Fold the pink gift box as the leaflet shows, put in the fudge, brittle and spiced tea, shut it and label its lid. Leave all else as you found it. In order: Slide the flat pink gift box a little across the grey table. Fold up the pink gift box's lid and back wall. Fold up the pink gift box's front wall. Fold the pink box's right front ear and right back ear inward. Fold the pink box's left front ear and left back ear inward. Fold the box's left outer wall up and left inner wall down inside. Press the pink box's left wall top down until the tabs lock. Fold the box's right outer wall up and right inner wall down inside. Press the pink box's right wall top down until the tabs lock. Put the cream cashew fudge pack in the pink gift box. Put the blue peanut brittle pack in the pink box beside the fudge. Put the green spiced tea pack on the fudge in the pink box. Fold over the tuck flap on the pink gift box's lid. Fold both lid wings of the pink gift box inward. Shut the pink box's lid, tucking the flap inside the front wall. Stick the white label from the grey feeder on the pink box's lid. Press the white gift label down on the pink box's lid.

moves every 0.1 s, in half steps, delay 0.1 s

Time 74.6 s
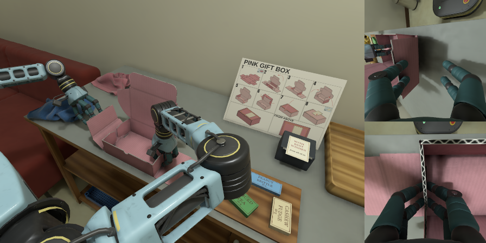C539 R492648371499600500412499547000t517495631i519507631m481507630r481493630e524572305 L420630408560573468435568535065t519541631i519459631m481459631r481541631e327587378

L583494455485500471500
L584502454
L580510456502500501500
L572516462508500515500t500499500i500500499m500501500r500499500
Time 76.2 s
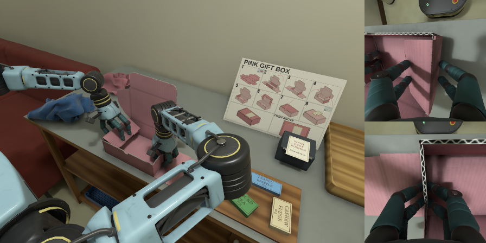C539 R492648371499600500412499547000t517495631i519508631m481507630r481493630e524572305 L445640394530594484417533545048t519531631i519468631m481467631r481532631e355582389

L493518502505500510500t500494500i500509499m500509499r500492499
L493516502505500510500t500495499i500508499m500507499r500492499
L493512505t500496499m500506499
L492510503t500495499i500508499m500508499r500493499
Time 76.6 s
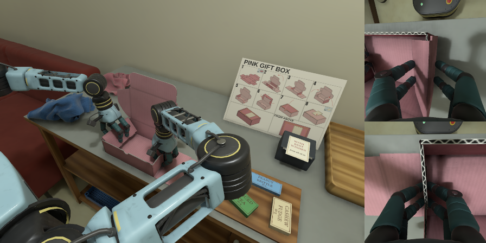C539 R492648371499600500412499547000t517495631i519508631m481507630r481493630e524572305 L444643395524596487415527545033t519525630i519475630m481475630r481523630e356582389

L490508505500500500500t500495499i500509498m500509498r500493498
L490506505498500496500t500494499i500511498m500510498r500493498
L490504505498500493500t500495499i500512497m500511497r500493498
L490504505497500492500t500496499i500513497m500512497r500493498
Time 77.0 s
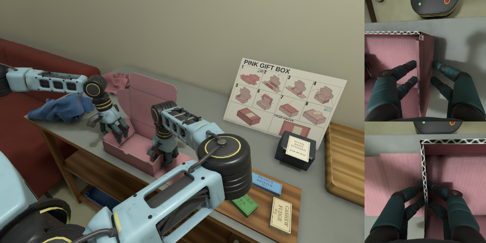C539 R492648371499600500412499547000t517495631i519508631m481507630r481493630e524572305 L443644395525596487415528545025t519519629i519478630m481478630r481517629e354583389

L490504505497500492500t500497499i500513496m500513496r500493498
L490504505495500490500t500497500i500514496m500514496r500492498
L492504503492500488500t500497500i500515495m500515496r500492498
L492504503492500485500t500497499i500516494m500516494r500492497
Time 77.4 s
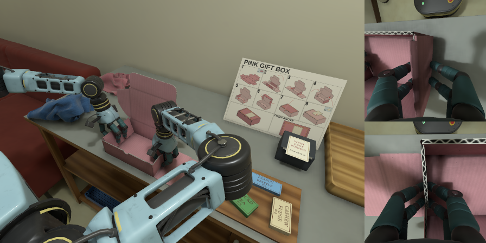C539 R492648371499600500412499547000t517495631i519508631m481507630r481493630e524572305 L442645396530594484417534545019t519515628i519479630m481479630r481513628e351584388

L492506503492500485500t500497499i500517494m500517494r500492497
L493506502492500485500t500497499i500518493m500518493r500491497
L495504503493500489500t500497499i500519492m500519492r500491497
Lt500497499i500520492m500520492r500491497
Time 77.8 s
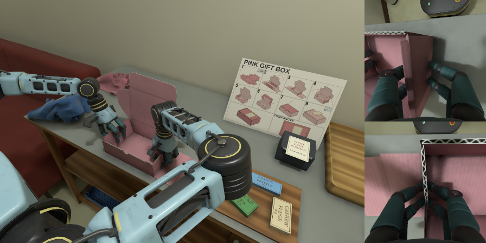C539 R492648371499600500412499547000t517495631i519508631m481507630r481493630e524572305 L442646396538590480420543543015t519512627i519481630m481481630r481510626e347586387

Lt500497499i500521491m500521491r500491497
Lt500496498i500521490m500521490r500490496
Li500521490m500521490r500489496
Lt500495498i500521489m500521489r500488495
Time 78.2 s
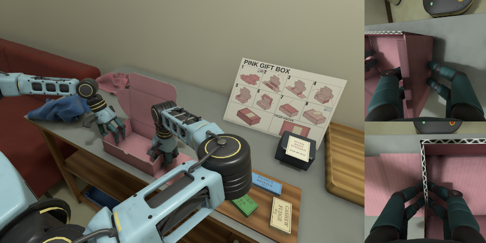C539 R492648371499600500412499547000t517495631i519508631m481507630r481493630e524572305 L442646396539590479421544542011t519511626i519484630m481483630r481509626e347587387

Li500522489m500522489r500487495
Lt500495498i500522488m500523488r500487494
L497500500t500494498i500523488r500486494
L497502500i500523487m500524487r500485494
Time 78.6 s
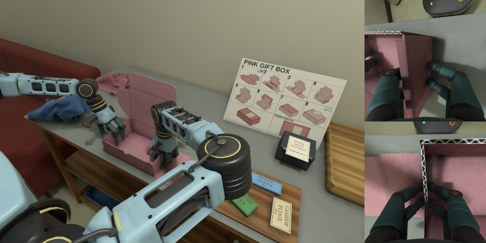C539 R492648371499600500412499547000t517495631i519508631m481507630r481493630e524572305 L442646396539590479421544542008t519510626i519486629m481485629r481508625e347587387

Lt500493497i500524486m500524486r500485493
L499504502i500523487
Ri500481491m500482490r500518490
Lt500495498m500522487r500486494
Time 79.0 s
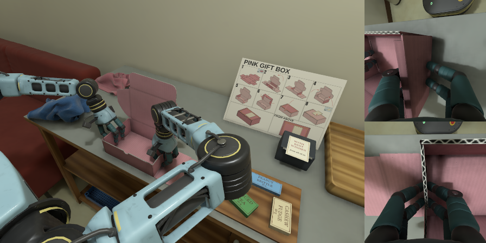C539 R492648371499600500412499547000t517495631i519508631m481507630r481493630e524572305 L441646396539590479421544542005t519508625i519487628m481487628r481507625e347587387

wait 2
R501512496t501508497i500488496m500489495r500511495 Lt500498500i500518490m500519490r500491497
R504510495t500501499i500498499m500498499r500502499 Lt500502501i500512494m500512494r500497500
Rt500498500i500502500m500502500r500498500 Lt500505502i500507496m500508496r500502502
R504510495t500496500i500504500m500504500r500496500 Lt500506503i500504498m500504498r500505503
R505508494t501490500i500508500m500508500r500492500 Lt500506503i500502499m500502499r500507504
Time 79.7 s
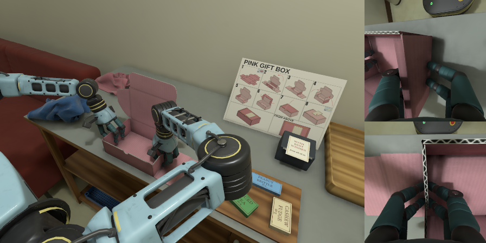C539 R492648371499600500412499547000t517494630i519510631m481509630r481492630e525572304 L442646396539590479421544542009t519512627i519486629m481486629r481508625e347587387

R505506494t501478500i500522500m500522500r500477500 Lt500504502i500501500m500501500r500504503
R505502494t501461499i500538499m500539499r500461499 L497502500t500503501i500499500m500499500r500503501
R505494494t501457498i500549496m500550496r500449496 Lt500503500m500499500r500502500
R504470495t501459494i500544493m500544493r500454493 Lt500497500i500504499m500504499r500497500
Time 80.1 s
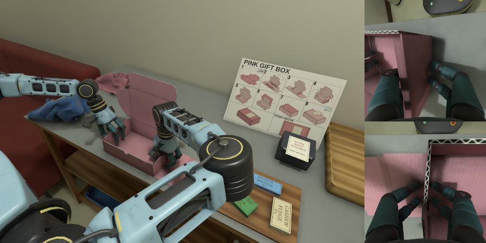C539 R493648370499600500412500547051t518466631i519534631m481534631r481468630e525572303 L442647396539589479421545542017t519517629i519484629m481484629r481514629e347587387

R501440496t500486499i500517498m500517498r500480497 Lt500497500r500497500
R497416497t500504502i500495502m500495502r500504502e498462493 Li500504500m500504500r500498500
R490410499500498500500t500512504i500486504m500486504r500514504e494456495
R481410507500492500500r500513504 Li500502500m500502500
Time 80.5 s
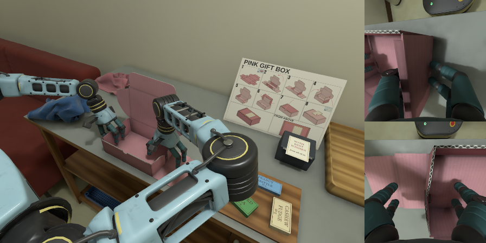C539 R494637370499600500412500547095t519446629i519557629m481557629r481442628e526566301 L441647396539589479421545542014t519516630i519486629m481485629r481514629e347587387

R471418509498484499500
R463442513498466499500m500497501
R454466513500448500500
R450482515500436500500
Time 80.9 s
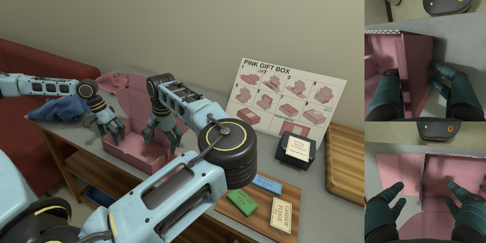C539 R488624372500600500406500534081t519451631i519549631m481549631r481452631e522562305 L441647396539589479421545542014t519515630i519486630m481485630r481514629e347587387

R449486514500430500500
R449486514500430500500e471496531
R449484514502432501500
R449484514502432501500
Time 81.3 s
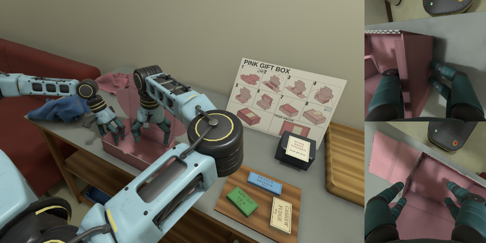C539 R479621375500600499400500491081t519451631i519549631m481548631r481452631e517561310 L441647396539589479421545542014t519515630i519486630m481485630r481514629e347587387

R447486515502432501500
R446494523500434500500 Lt500500501
R446502530500436500500e455506540 Lr500499500
R444508534500436500500
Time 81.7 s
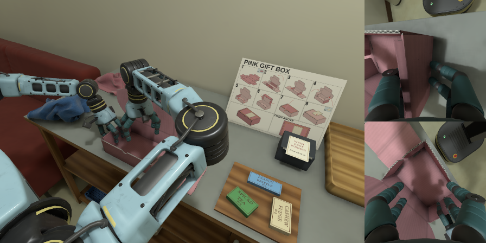C539 R469619379500600499413500450081t519451631i519549631m481548631r481452631e511562317 L441647396539589479421545542014t519516630i519486630m481485630r481514629e347587387

R443508536503436500500 Lt500499499
R443508536503438500500
R443510536502442501500
R444518531502458501500
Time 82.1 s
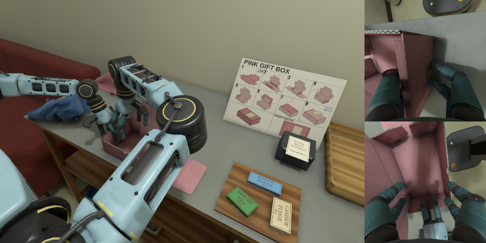C539 R459621386500600499440499420081t519451631i519549631m481548631r481452631e501565324 L441647396539589479421545542014t519515630i519486630m481485630r481514629e347587387

R447526528503476500500
R451530524
R456528520e452512519
R471520512
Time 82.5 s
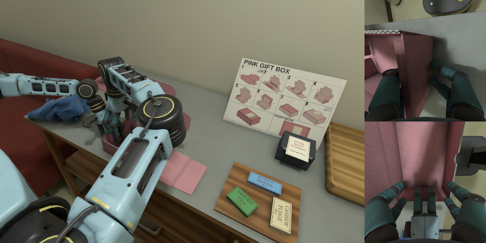C539 R449625392500600499453499412081t519451631i519549631m481548631r481452631e491568329 L441647396539589479421545542014t519515630i519486630m481485630r481514629e347587387

hold
hold
hold
hold
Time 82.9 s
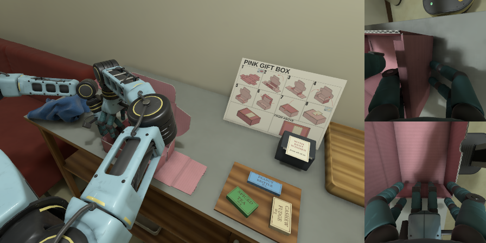C539 R447627393500600500453500412081t519451631i519549631m481548631r481452631e489569330 L441647396539589479421545542014t519515630i519486630m481485630r481514629e347587387

hold
R500506497 Lt500497499i500507497m500507497r500494498
R500512497 Lt500496499i500509497m500509497r500492498
R498516499499502502500 Lt500494498i500510496m500510496r500491497
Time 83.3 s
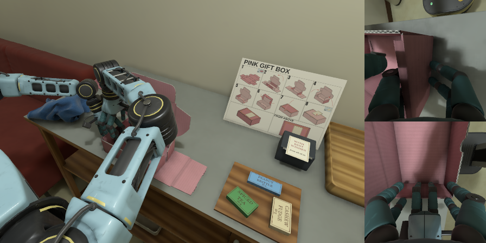C539 R446628393500600500453500412081t519451631i519549631m481548631r481452631e489569330 L441647396539589479421545542011t519515629i519487629m481487629r481513629e347587387

R498516499 Li500508497m500508497
R500516497 L503500497
R500518497 L503502497t500496499i500506498
R500522497500500500500 Lm500506498r500492497
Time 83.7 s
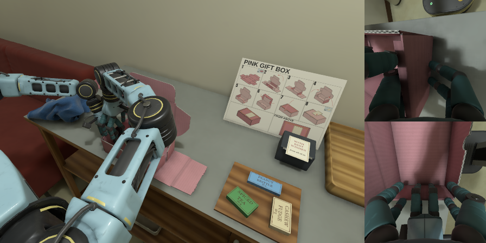C539 R446630394499600500452500412081t519451631i519549631m481548631r481451631e489570330 L441647396539589479421545542008t518514629i519489629m481489629r481512629e347587387

R501526498 L501504498
R503526497 L503506497
L503506497
Rr500501501
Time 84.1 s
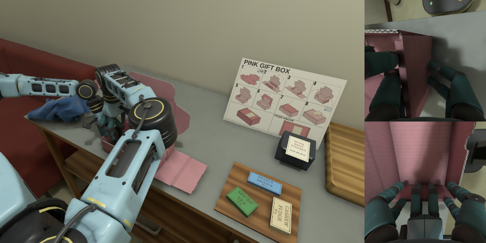C539 R446631393498600501452500412081t519451631i519549631m481548630r481451630e490571330 L441648397539590479421545542007t518513629i519489629m481488629r481511628e347587387

hold
Rr500502501
hold
hold
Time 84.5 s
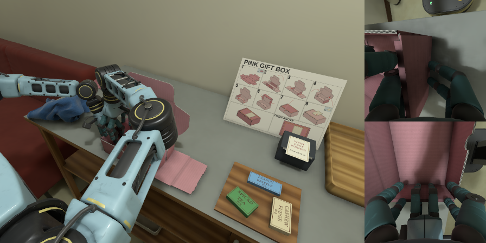C539 R446631393498600501452500412081t519451631i519549631m481548630r481451630e490571330 L441648397539590479421545542007t518512629i519489629m481488629r481511628e347587387

Rm500501501 Li500507497m500508497r500494499
Rm500501502r500502502
hold
hold
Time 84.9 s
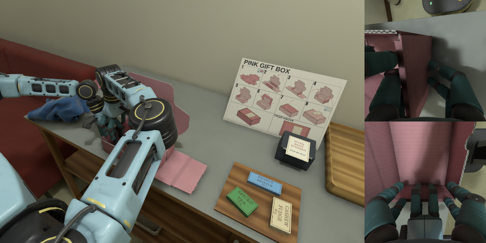C539 R446631394498600501452500412081t519451631i519549631m481548631r481451631e490571330 L441648397539590479421545542007t518512629i519489629m481488629r481511629e347587387

Rr500502501
Lt500499500i500504498m500505498r500497499
Lt500499500i500501500m500501500r500499500
Rr500502501 Lt500502500i500498500m500498500r500502500
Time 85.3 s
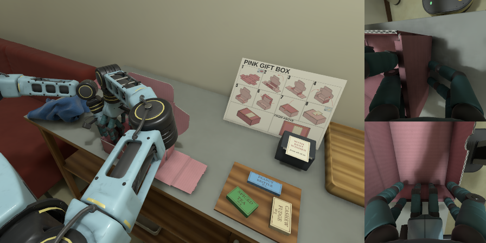C539 R446631394498600501452500412081t519451631i519549631m481548631r481452631e490571330 L441648397539590479421544542008t518512629i519488629m481488630r481511629e347587387

Lt500504500i500496500m500496500r500504500
Lt500509501i500490500m500491500r500509501
Lt500513502i500489501m500489501r500513502
L501500498t500513502i500490501m500491501r500513502
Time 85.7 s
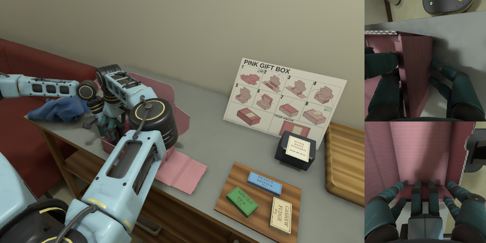C539 R446631393498600501452500412081t519451631i519549631m481548631r481452631e490571330 L442648396540589479421545542021t518518629i519481630m481480630r481518629e347587387

Rr500503501 Lt500514502i500494501m500494501r500511502
Lt500513502r500511502
Lt500513502r500510502
Lt500513502r500510502
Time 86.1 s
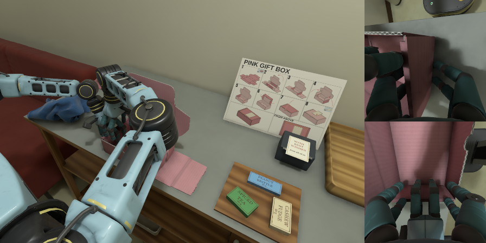C539 R446631393498600501452500412081t519451631i519549631m481548631r481452631e490571330 L442647396540589479421545542033t518524630i519475631m481475631r481523630e347587387

Lm500499500r500510502
Rm500501500 L497508503t500513502r500510502
Lt500513503r500511502
L496506502
L495502503
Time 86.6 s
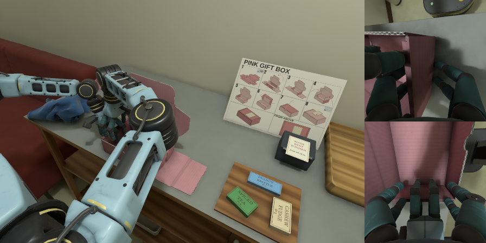C539 R446631393498600501452500412081t519451631i519549631m481548631r481451631e490571330 L442646396540589479421545542035t519526631i519475631m481474631r481526631e347587387

R498512499 L495500503
R503492497 L496498502
R511472493 L496494502502502501500t500505501r500503501
R529454485r500504500 L497490500t500497499i500504499m500504499r500495499
